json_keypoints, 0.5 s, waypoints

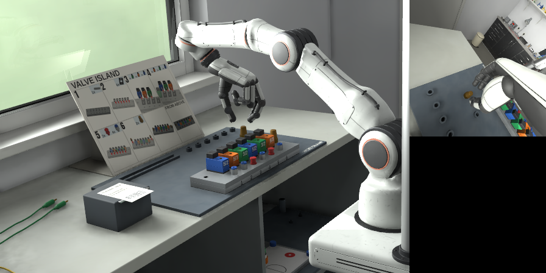R 643 -217 94, -2 1 -100, -87 -50 1, 35, tips 21 38 177, 34 94 178, 9 94 178, -14 57 94, -31 56 85. Base. Camera -564 1422 656, 61 -74 -29, -78 -62 -8
{"arm": {"points": [645.1, -218.8, 214.0, 666.9, -203.3, 93.9, 619.4, -230.8, 94.3], "thumb": [21.4, 38.2, 176.7], "index": [34.0, 94.4, 178.3], "middle": [9.4, 94.3, 178.1], "ring": [-14.0, 56.9, 94.0], "little": [-30.5, 55.6, 84.6]}, "base": [0.0, 0.0, 0.000]}

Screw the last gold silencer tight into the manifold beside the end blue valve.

{"arm": {"points": [644.0, -222.1, 181.2, 666.8, -208.9, 61.0, 619.9, -235.9, 61.4], "thumb": [21.5, 38.1, 176.7], "middle": [9.3, 94.3, 178.0], "ring": [-14.1, 57.0, 94.2], "little": [-30.4, 56.0, 84.5]}, "base": [0.0, 0.1, 0.001]}
